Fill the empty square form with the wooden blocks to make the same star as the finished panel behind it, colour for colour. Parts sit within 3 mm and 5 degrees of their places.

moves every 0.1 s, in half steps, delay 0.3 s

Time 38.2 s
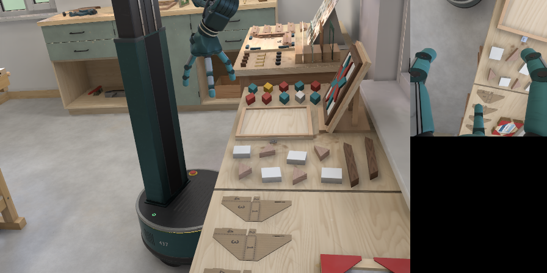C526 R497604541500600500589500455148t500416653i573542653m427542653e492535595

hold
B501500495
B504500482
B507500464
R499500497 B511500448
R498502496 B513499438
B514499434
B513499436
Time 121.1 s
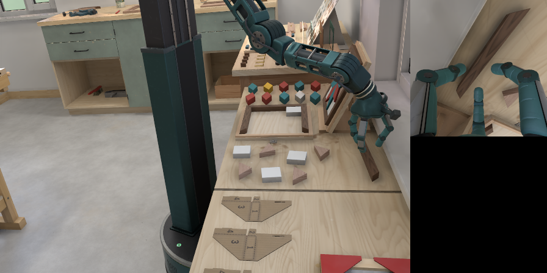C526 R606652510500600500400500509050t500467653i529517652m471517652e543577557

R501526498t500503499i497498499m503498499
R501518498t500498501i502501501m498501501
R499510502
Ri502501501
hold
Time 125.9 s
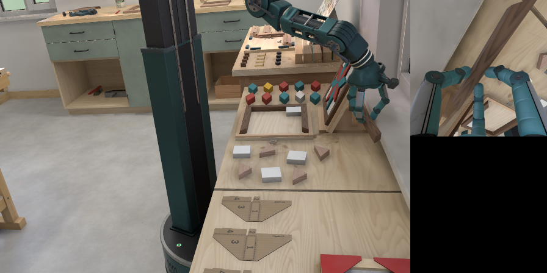C526 R601630514500600500400500503026t500477652i518510651m482510651e538554561

R416518565501440498500i498494498m501494498
R416522565501440498500i498494498m501494499
R413524565503440499500i499494498m501494499
R414526564503440499500i499494498m501494499
R416528565500442500500i498494499m501494499
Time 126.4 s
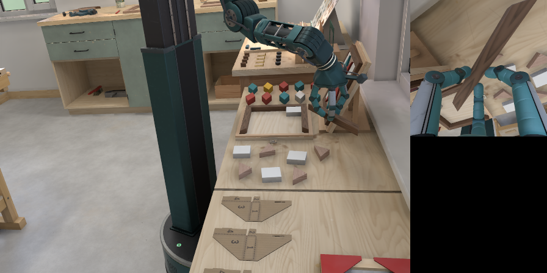C526 R579634531502600501412502452026t500477652i518510651m482510651e522564574

R416532565500442500500i498494499m501494499
R417534563501442498500i498494499m501494499
R427534555501448498500i498494498m501494499
R440530545500458500500t500511496i498494498m501494499
R456526531502468501500i498494498m501494499
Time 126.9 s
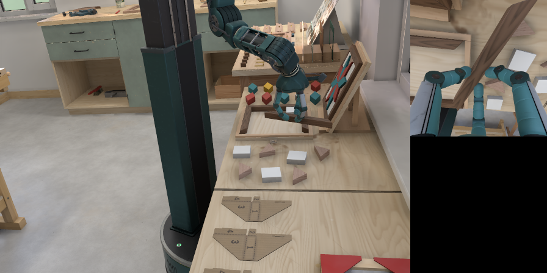C526 R555642549502600502451503413026t500477652i518510652m482510651e511567587

R471524519502480501500i499494498m501494498
R486516510500490500500i498494498m501494498
R495506504i498494498m501494498
Ri498494499m501494499
Ri498494499m501494499
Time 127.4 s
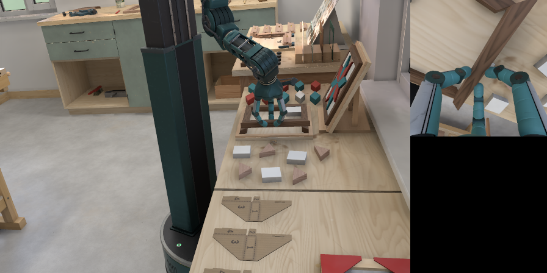C526 R542649558503600504481504402026t500477653i518510651m482510651e507568592

Ri498494499m501494499
R500504500499500502500i498494498m501494499
R499508502i498494498m501494499
R499512502499500502500i498494498m501494499
R500514500i498494498m501494498
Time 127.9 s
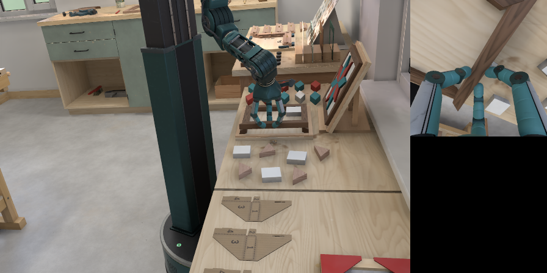C526 R542649559503600504481504402026t500477653i518510652m482511651e507568592

R501512503i498494498m501494498
R502508511i498494498m501494498
R502508511i498494498m501494499
R500510507i498494498m501494499
R500512504i498494498m501494499
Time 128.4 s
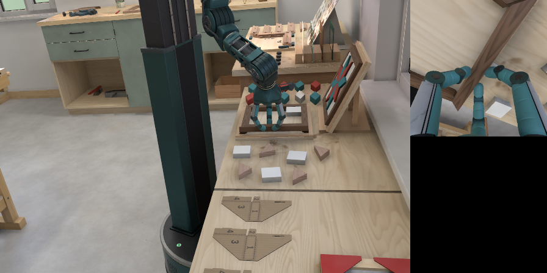C526 R542653559501600503481503402026t500477653i518510652m482510651e508568592

R499512502i498494498m501494499
R499508502i498494498m501494499
R498504499i498494498m501494499
R498502496i498494498m501494498
R499500494i498494498m501494498
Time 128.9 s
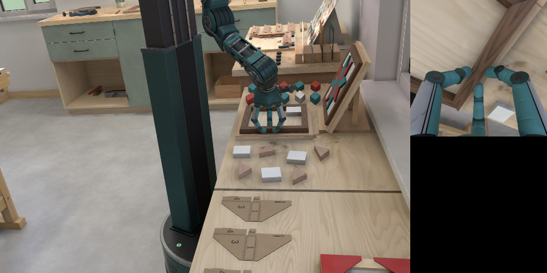C526 R542656560501600503481503402026t500477653i518510651m482511651e508568591

R499500494i498494499m501494499
Ri498494499m501494499
Rt500509497i493496497m506496498
hold
Rt500508497
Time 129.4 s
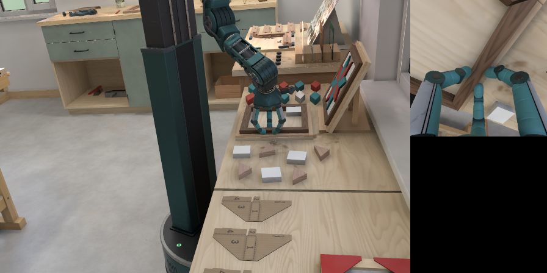C526 R542656559501600503481503402026t500477653i518510652m482510651e509568591

Rt500504498i497498499m502499499
Rt500500499i501500500m499501500
Ri502501500m498501500
Rt500499499i503502500m497501500
Rt500499500m497502500
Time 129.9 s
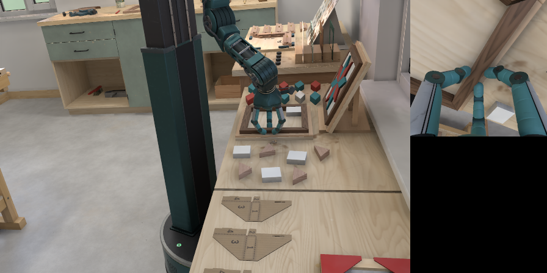C526 R542656559501600503481503402026t500476653i517510651m483510651e509568590

Rt500498500i503502500m496502500
Rt500498500m498501500
Ri503501500
R500494500i502501501m499501501
R500488500i502501501m498501501
